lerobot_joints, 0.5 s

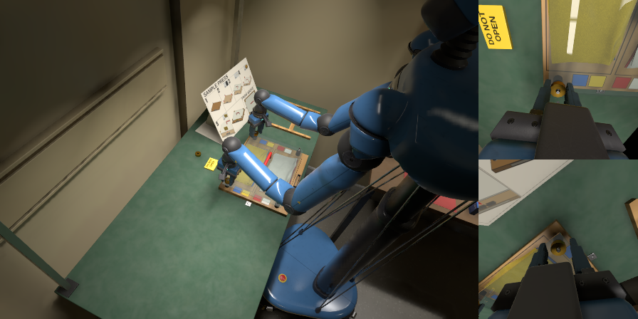R joints -9 27 69 0 -96 21, 587 -134 46, -1 0 -100, -21 -98 0, 45. L joints -3 9 94 0 -103 -78, 492 196 43, 0 0 -100, -99 -16 0, 30. Torso joints 736. Base. Camera 44 812 1069, 36 -55 -75, -77 -63 9
{"right_j1.pos": -9.1, "right_j2.pos": 26.6, "right_j3.pos": 69.4, "right_j4.pos": 0.0, "right_j5.pos": -96.4, "right_j6.pos": 21.4, "right_grip.pos": 48, "left_j1.pos": -2.6, "left_j2.pos": 9.2, "left_j3.pos": 94.4, "left_j4.pos": 0.1, "left_j5.pos": -103.4, "left_j6.pos": -78.4, "left_grip.pos": 32, "t1.pos": 736.2, "forward.pos": 0.0, "left.pos": 0.0, "turn_left.pos": 0.0}

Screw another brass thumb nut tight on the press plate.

{"right_j1.pos": -9.1, "right_j2.pos": 26.7, "right_j3.pos": 69.3, "right_j4.pos": 0.0, "right_j5.pos": -96.4, "right_j6.pos": 21.4, "right_grip.pos": 48, "left_j1.pos": -2.5, "left_j2.pos": 9.2, "left_j3.pos": 94.3, "left_j4.pos": 0.4, "left_j5.pos": -103.3, "left_j6.pos": -105.2, "left_grip.pos": 23, "t1.pos": 736.2, "forward.pos": 0.1, "left.pos": 0.0, "turn_left.pos": 0.0}
